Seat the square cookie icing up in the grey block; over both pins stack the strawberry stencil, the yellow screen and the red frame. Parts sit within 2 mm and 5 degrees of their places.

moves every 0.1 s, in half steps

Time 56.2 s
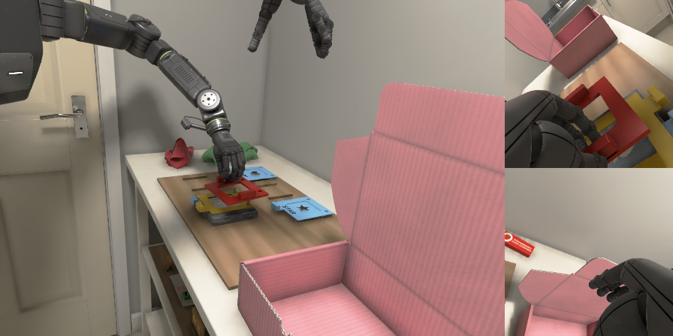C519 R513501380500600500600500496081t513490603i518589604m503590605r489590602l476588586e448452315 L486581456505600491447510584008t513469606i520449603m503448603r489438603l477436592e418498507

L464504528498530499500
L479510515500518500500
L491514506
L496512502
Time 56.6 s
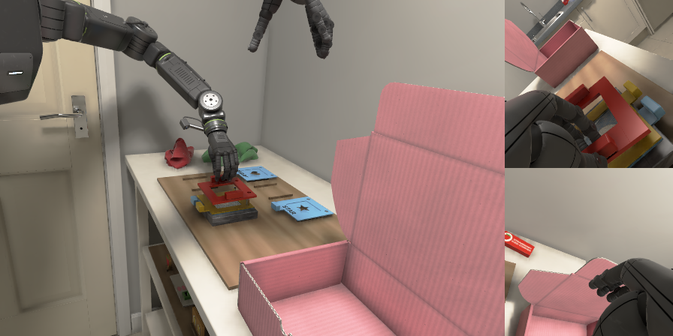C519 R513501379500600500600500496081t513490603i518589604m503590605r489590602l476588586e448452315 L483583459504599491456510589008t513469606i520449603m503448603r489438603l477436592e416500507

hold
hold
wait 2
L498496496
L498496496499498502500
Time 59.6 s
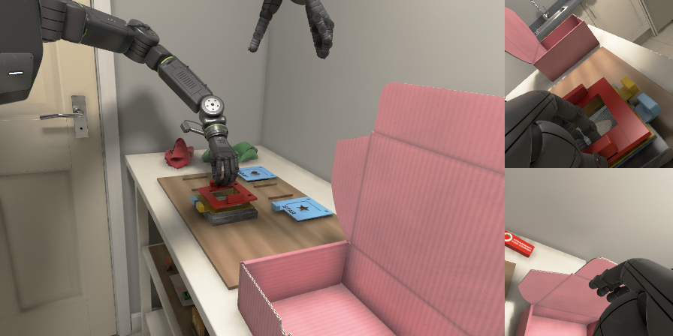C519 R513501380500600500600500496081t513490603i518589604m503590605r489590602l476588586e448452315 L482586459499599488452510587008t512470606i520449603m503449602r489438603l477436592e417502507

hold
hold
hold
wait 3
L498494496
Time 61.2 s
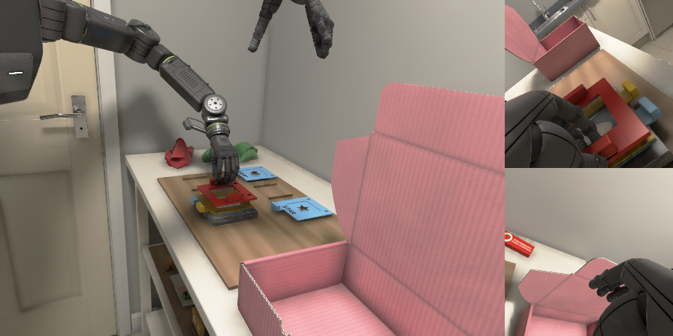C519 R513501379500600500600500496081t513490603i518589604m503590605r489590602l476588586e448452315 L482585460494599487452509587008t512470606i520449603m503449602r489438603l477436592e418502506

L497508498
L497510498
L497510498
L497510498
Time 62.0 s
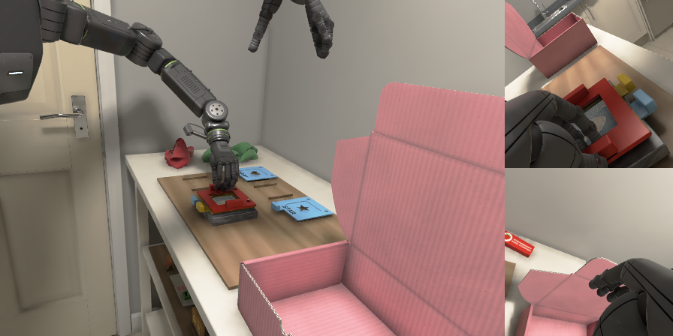C519 R513501379500600500600500496081t513490603i518589604m503590605r489590602l476588586e448452315 L482589460493599486452509587008t512470606i520449603m503449602r489438603l477436592e419504505

L497502498
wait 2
Lt500487496i499506498m500505497
L498496499t501500500i500501500m500501500
L498490499t500501500i500499500m500499500r500499500l500499500
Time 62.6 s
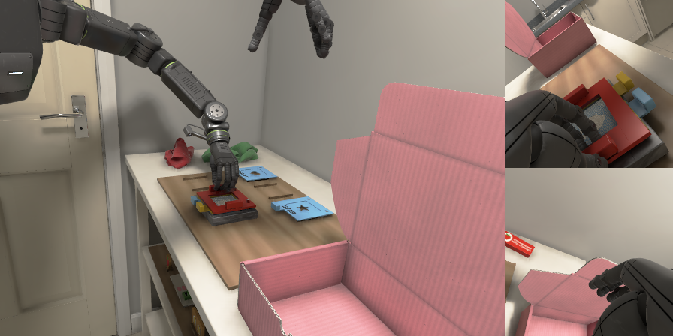C519 R513501379500600500600500496081t513490603i518589604m503590605r489590602l476588586e448452315 L482590460493599486452509587010t513471606i520449604m503448603r489438603l477436592e420504505

L498484499t500501500i500498500m500499500r500498500l500498500
L496468502t500501500i500498500m500498500r500497500l500497500
L492450507t500502499i500497500m500497500r500496500l500496500
L486432522t500510498i500490501m500490501r500492500l500493500
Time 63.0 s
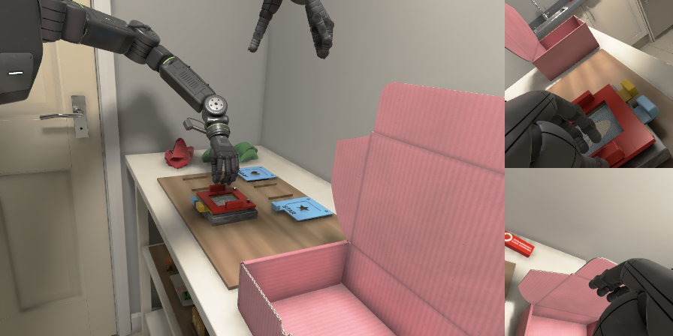C519 R513501380500600500600500496081t513490603i518589604m503590605r489590602l476588586e448452315 L482584461493599486452509587015t513473606i520445604m503445603r489434603l477432592e418502506

L480422540t500516499i499483502m500484502r500488500l500489498
L472422566t500517499i498481502m501482502r500487499l500488497
L465432581i498488500m501489501r500492499
L463450584i498496499m501497500r500498500
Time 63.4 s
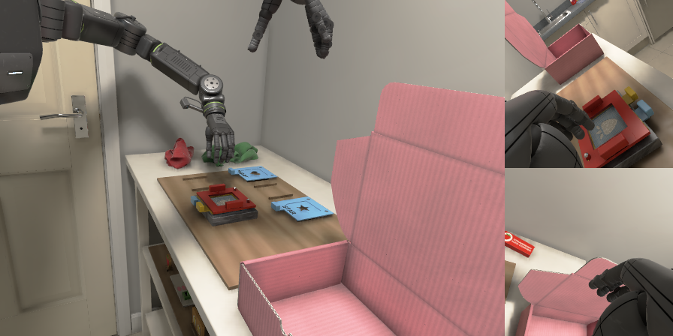C519 R513501379500600500600500496081t513490603i518589604m503590605r489590602l476588586e448452315 L477571472494599486452509587051t513491604i518426605m503427605r489420602l477419589e407497510

L467468575t500502500i499502500m500502500r500502500l499500500
L476482557i500503500m500503500r500504500l500502501
L483492537i500504500r500505500l500503501
L490498517r500505500l501503501
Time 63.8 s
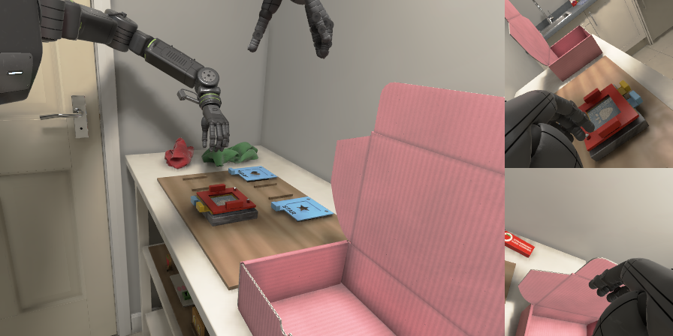C519 R513501380500600500600500496081t513490603i518589604m503590605r489590602l476588586e448452315 L473568482494599486452509587050t512492605i518430605m503430605r489425602l477421590e401495512

Lt500499500r500505500l500504501
Ll500504501
L498498499l500504501
Ll500504501
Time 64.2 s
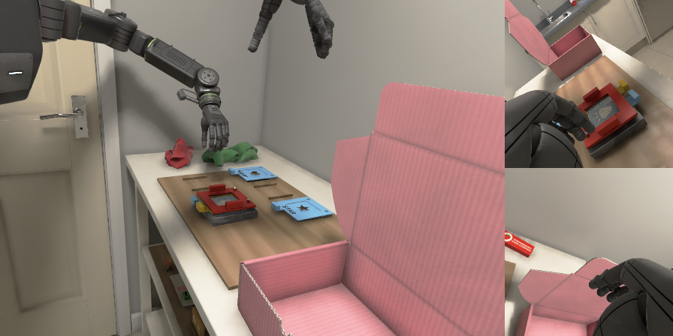C519 R513501379500600500600500496081t513490603i518589604m503590605r489590602l476588586e448452315 L473569482493599486452509587048t513491605i518430605m503430605r489429602l477426591e400495512

hold
hold
hold
hold
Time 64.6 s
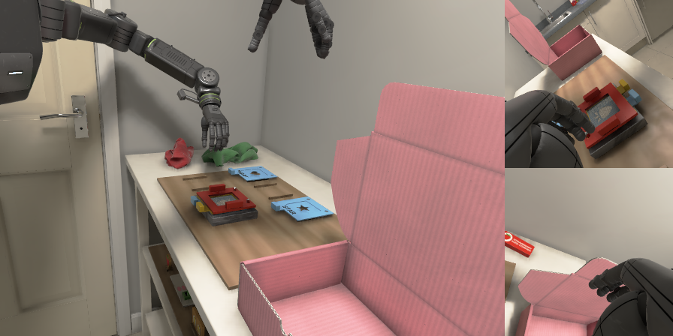C519 R513501379500600500600500496081t513490603i518589604m503590605r489590602l476588586e448452315 L473569482493599486452509587048t513491605i518430605m503430605r489429602l477428592e400495512

L497498498
hold
hold
hold
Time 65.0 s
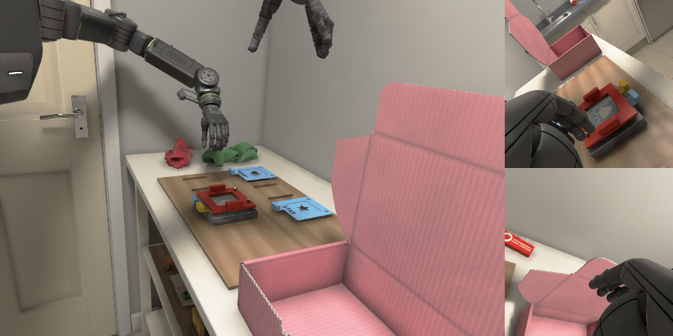C519 R513501379500600500600500496081t513490603i518589604m503590605r489590602l476588586e448452315 L473569482493599486452509587048t513491605i518430605m503430605r489429602l477428592e400495512

done
